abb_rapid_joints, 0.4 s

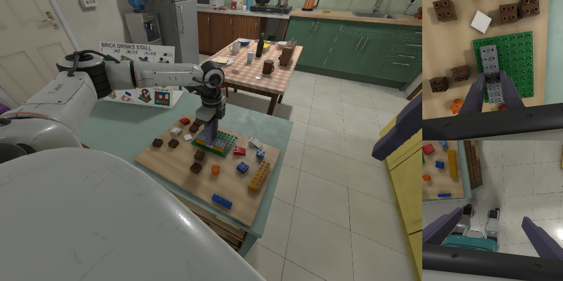R joints 137 25 -100 96 -46 97 -110, 361 -85 371, 0 0 -100, 0 -100 0, 128. L joints 84 61 -92 93 -94 83 -45, 479 358 53, 1 1 -100, 98 22 1, 31. Torso joints 371. Base. Head 41 45. Camera 128 52 513, 53 46 -71, 66 -75 0
T_ROB_R: MoveAbsJ [137.5,25.5,-99.5,96.1,-46.5,97.3,-110.1], vmax, fine, tool0;
T_ROB_R: g_MoveTo 128.0;
T_ROB_L: MoveAbsJ [84.3,60.6,-92.3,93.0,-93.5,82.9,-44.8], vmax, fine, tool0;
T_ROB_L: g_MoveTo 30.9;
Set_torso [371.5];
Set_base [0.0,0.0,0.0];
Set_head [41.2,45.4];

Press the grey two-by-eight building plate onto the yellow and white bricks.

T_ROB_R: MoveAbsJ [137.4,25.3,-99.5,95.7,-46.5,97.5,-110.3], vmax, fine, tool0;
T_ROB_L: MoveAbsJ [84.0,60.5,-92.4,92.8,-93.5,82.6,-44.9], vmax, fine, tool0;
T_ROB_L: g_MoveTo 19.6;
